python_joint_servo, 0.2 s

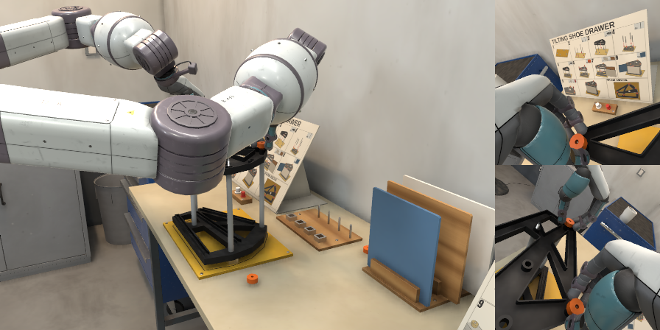R joints 103 25 -63 70 104 -87 -58, 811 -20 276, 0 0 -100, -22 98 0, 20, tips 21 36 154, 33 77 155, 9 77 155. L joints 131 42 -105 119 66 -99 120, 679 158 277, 1 -1 -100, -72 -70 0, 20, tips 21 -38 153, 34 -78 154, 9 -78 155. Torso joints 464. Base. Camera 330 -981 547, 40 87 -30, 91 -42 -1
right.servo_j([1.791, 0.429, -1.103, 1.230, 1.810, -1.515, -1.018])
right.gripper.move(0.020)
right.move_thumb(0.021, 0.036, 0.154)
right.move_index(0.033, 0.077, 0.155)
right.move_middle(0.009, 0.077, 0.155)
left.servo_j([2.286, 0.738, -1.827, 2.085, 1.157, -1.727, 2.086])
left.gripper.move(0.020)
left.move_thumb(0.021, -0.038, 0.153)
left.move_index(0.034, -0.078, 0.154)
left.move_middle(0.009, -0.078, 0.155)
torso.move(0.464)
base.move(0.000, 0.000, 0.000)

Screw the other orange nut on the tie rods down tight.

right.servo_j([1.775, 0.466, -1.109, 1.302, 1.757, -1.427, -0.840])
right.gripper.move(0.014)
right.move_thumb(0.021, 0.043, 0.152)
right.move_index(0.033, 0.074, 0.154)
right.move_middle(0.009, 0.073, 0.153)
left.servo_j([2.294, 0.775, -1.845, 2.114, 1.110, -1.632, 1.934])
left.gripper.move(0.009)
left.move_thumb(0.022, -0.048, 0.150)
left.move_index(0.033, -0.074, 0.153)
left.move_middle(0.009, -0.073, 0.153)
torso.move(0.465)
